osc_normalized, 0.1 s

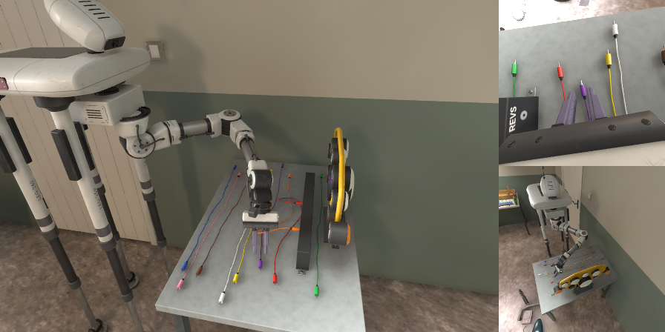R 721 -184 808, 8 -50 -87, -99 -15 0, 22. Base. Camera 859 -855 1517, -20 84 -50, 98 22 -3

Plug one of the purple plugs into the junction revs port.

[0.001, -0.009, -0.025, 0.000, 0.000, 0.000, 0.60, 0.000, 0.000, 0.000]
